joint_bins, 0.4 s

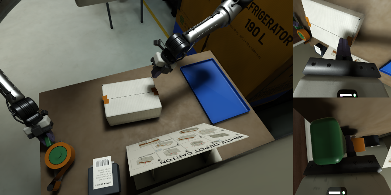R joints 23 64 -58 90 41 -24 31, 495 -445 61, 61 13 -78, -19 98 2, 22. L joints 71 46 -98 119 79 -52 64, 397 99 208, -6 -47 -88, 11 88 -47, 0. Torso joints 481. Base. Camera 820 -102 808, -46 18 -87, 33 94 2

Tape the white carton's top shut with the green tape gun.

123 116 130 112 117 136 128 162 128 128 128 128 128 128 128 0 128 128 128 128
